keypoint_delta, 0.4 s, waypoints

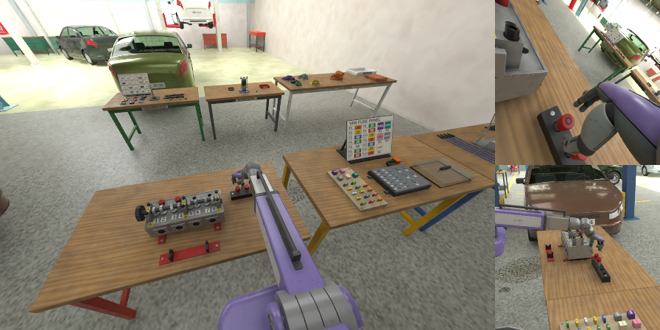R -59 785 693, 0 100 0, -69 0 72, 54, tips 15 13 122, 23 82 123, 6 82 123, -9 32 78, -19 32 70. Base. Camera 905, 0 67 75, 100 0 0

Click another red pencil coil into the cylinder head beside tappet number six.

R499501500502500497496500504t500500500i500500500m499500500r500500499l500500500 B500500500
